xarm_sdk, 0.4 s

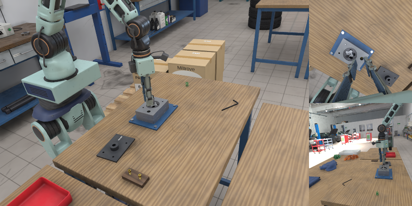R 435 70 991, 0 0 -100, 75 -66 0, 28. Base. Camera 928 -588 1477, -49 69 -53, 85 52 -11
arm.set_servo_cartesian([434.6, 69.7, 991.1, -179.7, 0.1, 48.3])
arm.set_gripper_position(171)
base.move(0.0, 0.0, 0.0)

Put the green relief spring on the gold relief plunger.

arm.set_servo_cartesian([438.2, 148.2, 1017.5, -179.7, 0.2, 48.3])
base.move(-0.1, 0.2, 0.0)
